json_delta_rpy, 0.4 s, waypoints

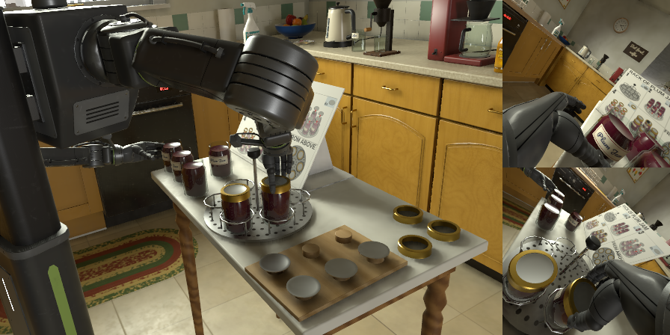R 329 -286 122, -1 -2 -100, 80 60 -2, 59, tips 13 5 104, 17 76 105, 3 77 105, -11 73 102, -23 73 92. L 413 248 56, 42 -89 -18, -90 -43 0, 81, tips 12 10 103, 18 -89 104, 3 -90 105, -10 -90 102, -23 -87 86. Base. Camera -354 -848 532, 68 62 -39, 65 -75 -7

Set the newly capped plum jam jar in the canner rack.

{"right": {"position": {"x": -0.2, "y": -0.2, "z": -11.4}, "rotation": {"roll": 0.0, "pitch": -0.1, "yaw": 0.0}, "grip": 0.54, "thumb": {"thumb_x": 1.1, "thumb_y": 38.9, "thumb_z": -9.0}, "index": {"index_x": -1.1, "index_y": -20.3, "index_z": -1.8}, "middle": {"middle_x": 0.9, "middle_y": -12.5, "middle_z": -1.0}, "ring": {"ring_x": 0.7, "ring_y": -5.3, "ring_z": -0.2}, "little": {"little_x": -0.6, "little_y": 0.7, "little_z": 0.1}}, "left": {"position": {"x": -0.2, "y": 0.1, "z": 0.1}, "thumb": {"thumb_x": -0.2, "thumb_y": 0.1, "thumb_z": 0.4}, "middle": {"middle_x": 0.0, "middle_y": -0.1, "middle_z": 0.0}, "little": {"little_x": -0.4, "little_y": -1.5, "little_z": -1.0}}, "base": {"forward": 0.0, "left": 0.1, "turn_left": 0.0}}
